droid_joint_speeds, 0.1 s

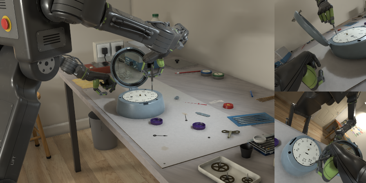R joints 62 25 -62 51 102 -98 -113, 498 -161 124, -2 12 -99, -69 71 10, 0, tips 17 35 106, 19 53 108, 7 45 63, -10 43 56, -22 42 51. L joints 49 40 -96 99 -13 -25 92, 449 46 25, 16 -34 -93, -83 47 -31, 3, tips 17 -34 107, 18 -60 107, 6 -43 74, -10 -40 66, -21 -39 59. Torso joints 471. Base. Camera -638 -989 554, 74 59 -33, 61 -79 -4

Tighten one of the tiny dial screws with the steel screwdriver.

[-0.20, 0.26, 0.15, 0.45, -0.02, 0.47, 0.68, 1.00, 0.000, 0.000, 0.000, 0.000, 0.000, 0.000, 0.000, 0.000, 0.000, 0.000, 0.000, 0.000, 0.000, 0.000, 0.000, 0.00, 0.00, 0.00, -0.01, 0.00, 0.01, 0.00, 0.97, 0.000, 0.000, 0.000, 0.000, 0.000, 0.000, 0.000, 0.000, 0.000, 0.000, 0.000, 0.000, 0.000, 0.000, 0.000, 0.000, 0.000, 0.000, 0.00]
